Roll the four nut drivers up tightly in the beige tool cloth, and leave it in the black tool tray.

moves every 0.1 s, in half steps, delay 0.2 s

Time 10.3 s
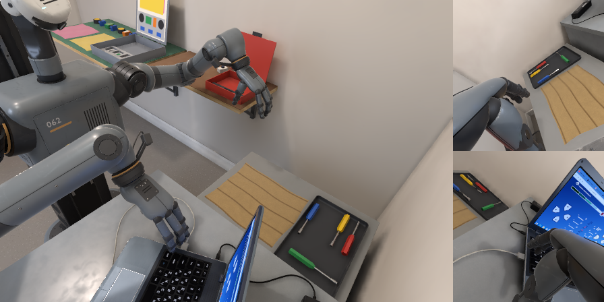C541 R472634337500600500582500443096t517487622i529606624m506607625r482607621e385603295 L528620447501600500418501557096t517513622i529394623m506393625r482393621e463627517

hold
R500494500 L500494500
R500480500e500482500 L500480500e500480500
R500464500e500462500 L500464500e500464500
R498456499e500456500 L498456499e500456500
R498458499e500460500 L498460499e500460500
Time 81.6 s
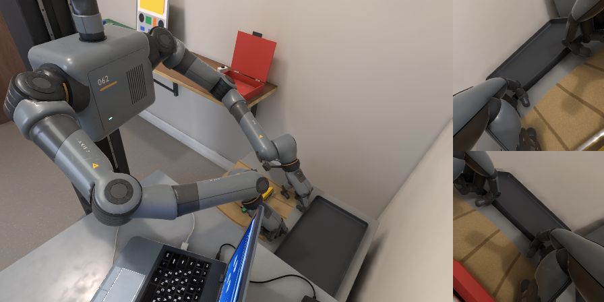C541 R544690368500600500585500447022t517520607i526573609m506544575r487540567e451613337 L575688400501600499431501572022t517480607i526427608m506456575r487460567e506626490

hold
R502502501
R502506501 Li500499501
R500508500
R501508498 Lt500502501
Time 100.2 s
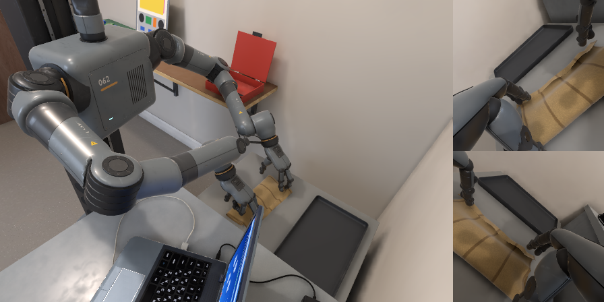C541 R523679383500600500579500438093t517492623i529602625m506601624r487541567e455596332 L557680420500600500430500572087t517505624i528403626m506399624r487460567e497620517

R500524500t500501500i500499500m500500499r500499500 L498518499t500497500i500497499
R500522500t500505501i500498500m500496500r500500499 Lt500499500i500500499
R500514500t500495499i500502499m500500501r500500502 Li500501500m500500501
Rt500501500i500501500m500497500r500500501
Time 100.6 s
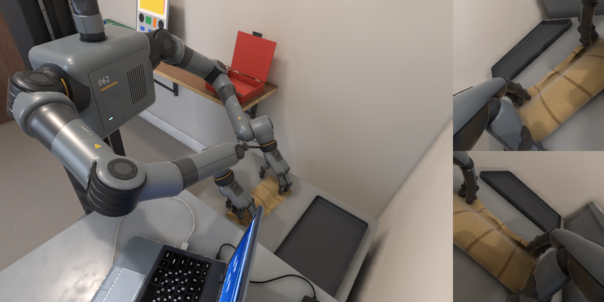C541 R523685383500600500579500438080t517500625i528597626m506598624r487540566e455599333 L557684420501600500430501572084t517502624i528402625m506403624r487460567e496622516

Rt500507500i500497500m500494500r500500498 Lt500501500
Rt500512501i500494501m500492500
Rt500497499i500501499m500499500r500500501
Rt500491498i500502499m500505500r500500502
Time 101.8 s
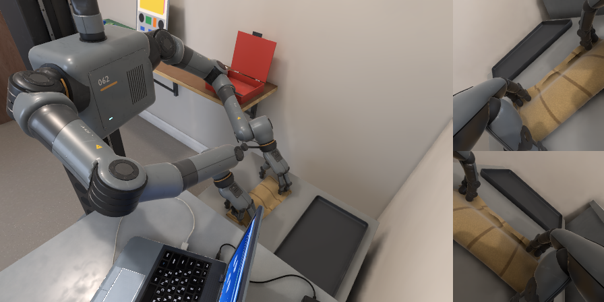C541 R523686383500600500579500438079t517500623i528593625m506597624r487540567e455599334 L557684420501600500430501572079t517501624i528406625m506404625r487460567e496622516

Rt500506500i499494500m500494501 Lt500495500i499505500m500505500
Rt500506500i499494500m500494501 L499506502t500495500i499505500m500505500
Rt500505500i499495500m500495500 Lt500495500i500505500m500505500
Rt500505500i499495500m500495500 Lt500496500i499505500m500505501
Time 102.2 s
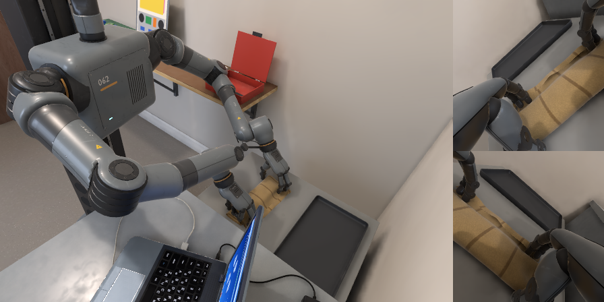C541 R523686383500600500579499438064t517508623i527585625m506592624r487540567e455599334 L557684420501600500431501572067t517495624i527413625m506409624r487460567e496622516

Rt500504500i499495500m500495500 Lt500496500i499505500m500505501
Rt500504500i500495500m500495501 Lt500496500i500505500m500505501
Rt500504500i500495500m500495501 Lt500496500i500505500m500505500
Rt500504500i500495500m500495500 Lt500496500i500505500m500505500
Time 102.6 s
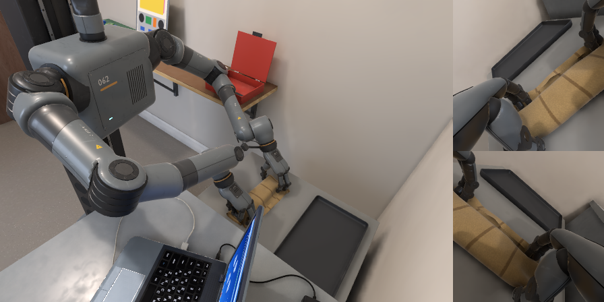C541 R523686383500600500579500438055t517512623i527580625m506588624r487540567e455599334 L557684420501600500431501572059t517491624i527418625m506413624r487460567e496622516

Rt500504500i500495500m500495500 Lt500496500i500505500m500505500
Ri500495500m500495500 Lt500496500i500505500m500505500
Rt500504500i500495500m500495501 Lt500496500i500505500m500505500
Ri500495500 Lt500496500i500505500m500505500
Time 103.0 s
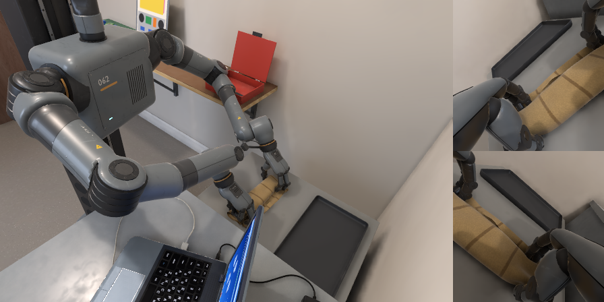C541 R523686383500600500579500438045t517516623i526574625m506582624r487540567e455599334 L557684420501600500431501572049t517486624i526423625m506419624r487460567e496622516

Rt500504500i500495500m500496500 Lt500496500i500505500m500505500
Rt500504500i500495500m500495500 Lt500496500i500505500m500504500
Ri500495500 Lt500496500i500505500m500504500
Rt500504500i499495500m500496500 Lt500496500i500505500m500504500
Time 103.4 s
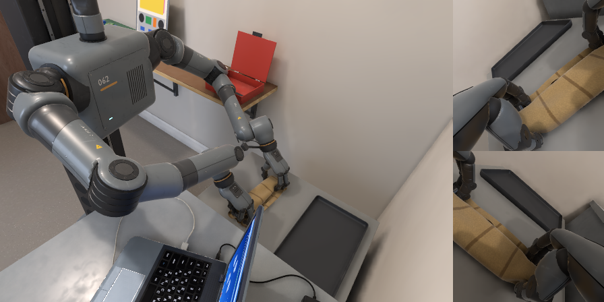C541 R523686383500600500579500438038t517519623i526569625m506578624r487540567e456599334 L557684420501600500431501572042t517483624i526427625m506424624r487460567e496622516

Rt500504500i499494500m500496501 Lt500495500i500505500m500504500
Rt500504500i499494500m500496501 Lt500495500i500505500m500504500
Rt500504500i499494499m500496500 Lt500495500i500505500m500504500
Rt500504500i499493499m500495500 Lt500495500i499505500m500504501
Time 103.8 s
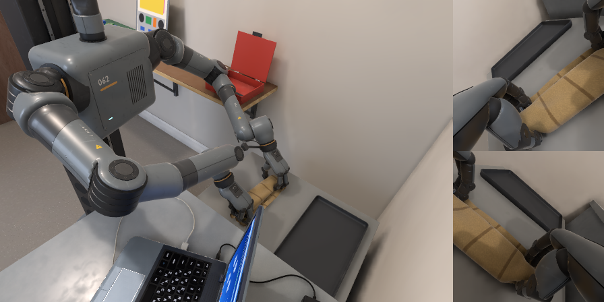C541 R523686383500600500579500438029t517523623i525564625m506573624r487540567e455599334 L557684420500600500431501572033t517480624i526431625m506429624r487460567e496622516

Rt500504500i499494500m500495500 Lt500494500i499506500m500504501
Rt500504500m500496500 Lt500494500i499506500m500505500
Rt500505500i499495500m500496500 Lt500494500i499506500m500506500
Rt500505500i499493499m500496500 Lt500494500i499507500m500506500
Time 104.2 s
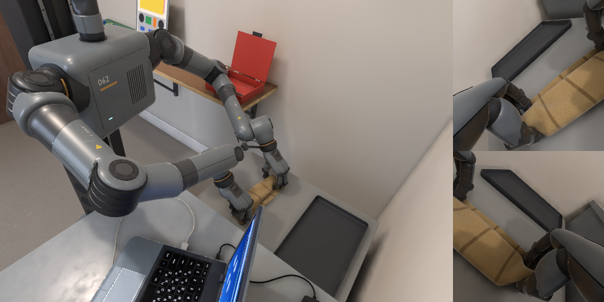C541 R523686383500600500579500438018t517527624i524557625m506566624r487540567e455599334 L557684420500600500431501572022t517474624i525437625m506434625r487460567e497622516

Rt500505500i499493499m500496500 Lt500493500i499507500m500505500
Rt500505500i499493499m500496500 Lt500493499i499507499m500506499
Rt500506500m500496501 Lt500493499i499508499m500506499
Rt500506500m500496501 Lt500494499i499507499m500505500
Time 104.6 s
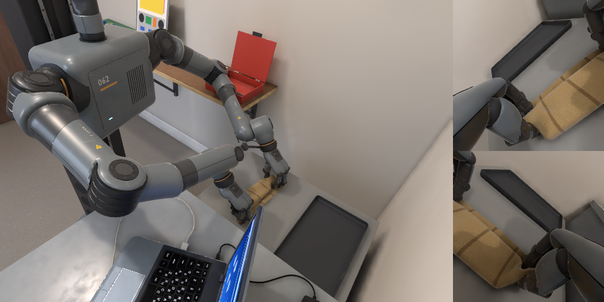C541 R523686383500600500579500438009t517531624i524552625m506561624r487540567e455599334 L557684420500600499431501572009t517468624i524444625m506441625r487460567e497622516

Rt500507499m500495500 Lt500495500i499506499m500504500
Rt500509499i500497499m500494500 Lt500495500i500502499m500504500
Rt500510499m500494500 Lm500505500
Rt500504499i500498499m500495500 Lt500499499m500505500
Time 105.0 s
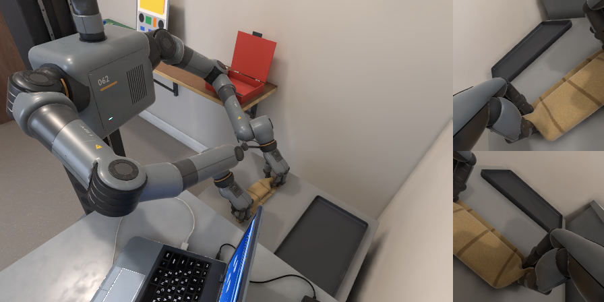C541 R523686383500600500579500438004t517533625i524551625m506556625r487540567e455599334 L557684420500600500431501572002t517465624i524447625m506446625r487460567e497622516

Rm500494499 Lm500506499
Rt500509498m500498499 Lt500492498i500505499m500502499
Rt501514496i500495498m500498498r500500499 Lt501487497i499506498m500503498r500500497
Rt501519495i499493497m500497497r500500497 Lt501482495i499508497m500504497
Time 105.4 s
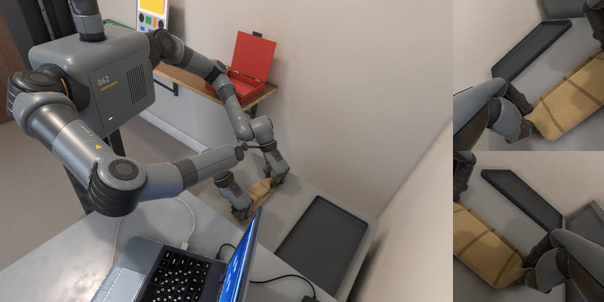C541 R523686383500600500579500438001t517533625i524551625m506551625r487540567e455599334 L557684420500600500431500572001t517466624i524447625m506450625r487460567e497622516

Rt502519494i499491497m500495497 Lr500500497
Rr500500497 Lr500500497
Rr500500497 Lr500500497
Lr500500497
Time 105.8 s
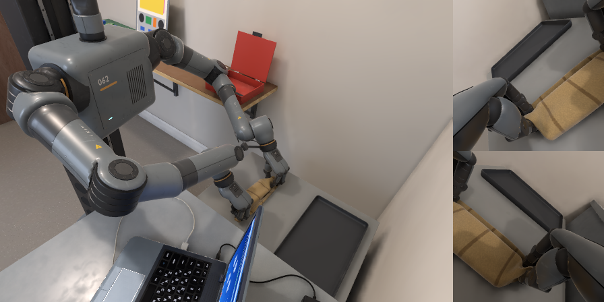C541 R523686383500600501579500438000t517536625i524552625m506552624r487540564e455599334 L557684420500600500431500572000t517464624i524447625m506449625r487460563e497622516

Rr500500497 Lr500500497
Rr500500497
Lr500499497
Rr500501497
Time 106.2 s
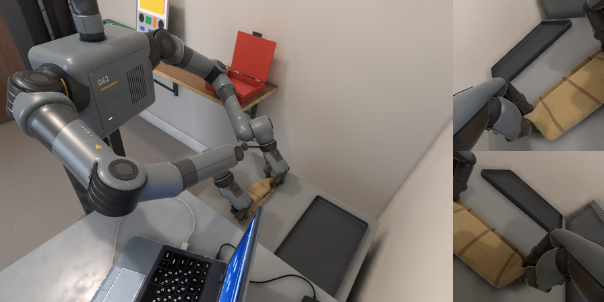C541 R523686383500600501579500438000t517535625i524552625m506552624r487540560e455599334 L557684420500600500431500572000t517464624i524447625m506449625r487460560e497622516

hold
Lr500499499
Rr500501499
Lr500499499
Rr500501499 Lr500499499
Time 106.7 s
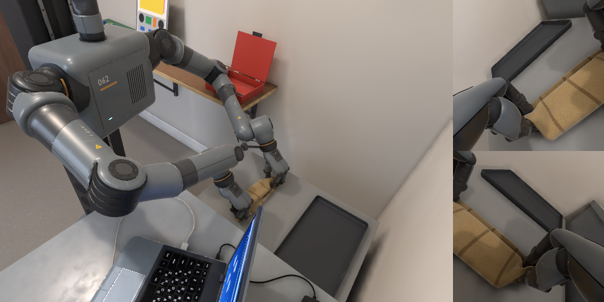C541 R523686383500600501579500438000t517535625i524552625m506552624r487542557e455599334 L557684420500600500431500572000t517464624i524447625m506449625r487458557e497622516

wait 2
R503496497 L502496501
R507484496e497496495 L503484497
R509474499 L504474493
R507470498 L502470492
R509468497 L505468491
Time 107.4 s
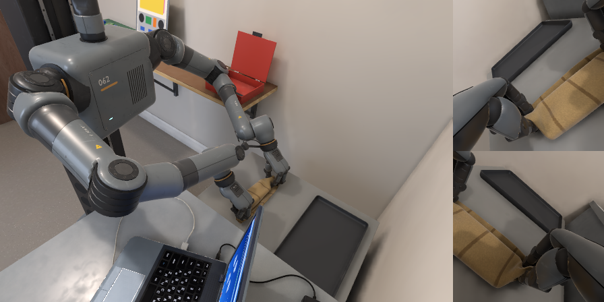C541 R524684383500600500579501438000t517536625i524552625m506552624r486543556e455598333 L557682420500600500430500572000t517464624i524446625m506448625r486457556e497621516

R512466493 L508466488
R515466492 L511466485
R514470490 L510470486
R508482494 L507482492
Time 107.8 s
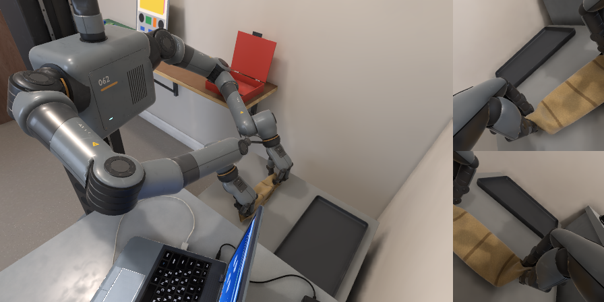C541 R526677382500600500579500438000t517536625i524552626m506552624r486543556e455595332 L558676418500600500430500572000t516464624i524446625m506448625r486457556e499619515

hold
hold
R500500500
hold
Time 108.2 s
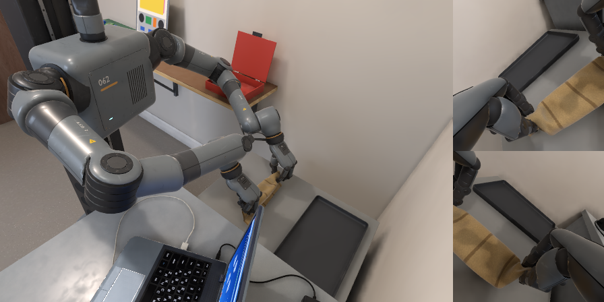C541 R528673381500600500579500438000t517536625i524552626m506552624r486543556e455593331 L559672416500600500430500572000t516464624i524446625m506448625r486457556e501618514

hold
hold
hold
hold
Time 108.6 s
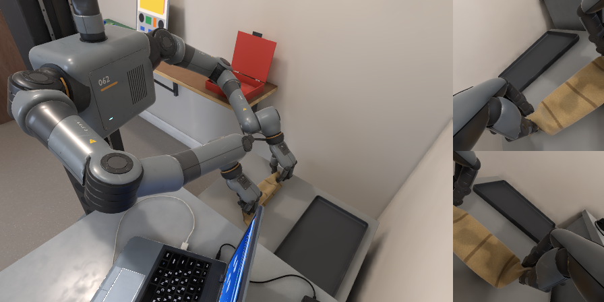C541 R528673381500600500579500438000t517536625i524552626m506552624r486543556e455593331 L559672416500600500430500572000t516464624i524446625m506448625r486457556e501618514

hold
R519490485 L517490484498500499500
R540482466499500498500 L537482467
R556480454497498495500 L556482454499500498500
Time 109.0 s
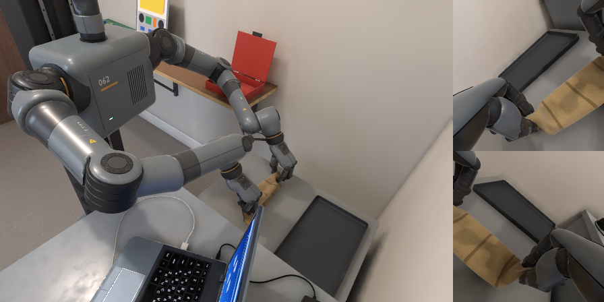C541 R528673381500600500579500438000t517536625i524552626m506552624r486543556e455593331 L560672416500600500430500572000t516464624i524446625m506448625r486457556e502618513

R568486450 L568486450497498495500
R576492448497498495500 L574492449495496494500
R578498449497498495500 L578498451495496496500e528492427
R578500451497496495500 L575502452495498494500
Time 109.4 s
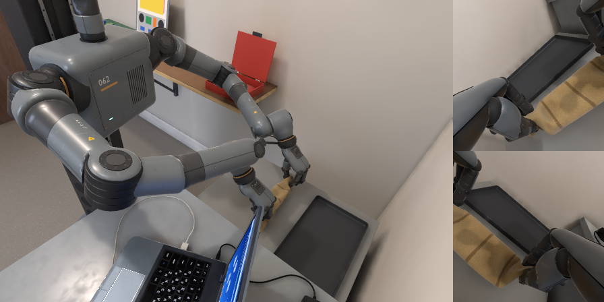C541 R541670370502600498579498439000t517536625i524552626m506552624r486543556e457591332 L573668405502600498430503571000t516464624i524446625m506448625r486457556e508619499

R573504453497496495500 L570504455495498494500
R560510460496498493500 L556514461495498494500
R546518466494500492500 L545520468494498492500
R536524471496500493500 L537524474494498492500
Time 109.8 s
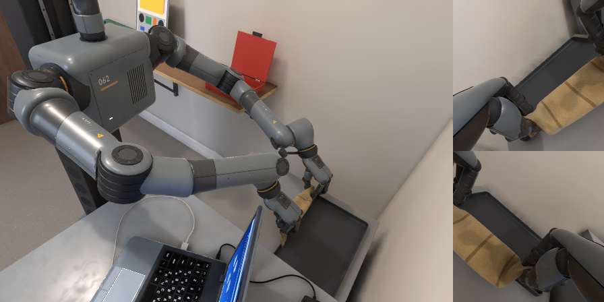C541 R558671359505600496581494441000t517536625i524552626m506552624r486543556e461593338 L589669395504600495429506570000t516463624i524446625m506448625r486457556e512617482

R533528474496500493500 L532526476
R530526476 L530526476
R528526477 L528524477499500498500
R525522480 L525520480
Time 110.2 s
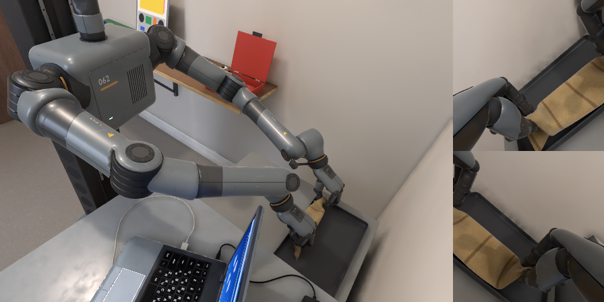C541 R566676352509599493580488441000t517536625i524553626m506552624r486543556e464598345 L597675388507599492429511569000t516463624i524446625m506448625r486457556e512616470

R524520484 L522518482
R522516484 L520516483
R517516484 L516512488
R511510491 L508506494
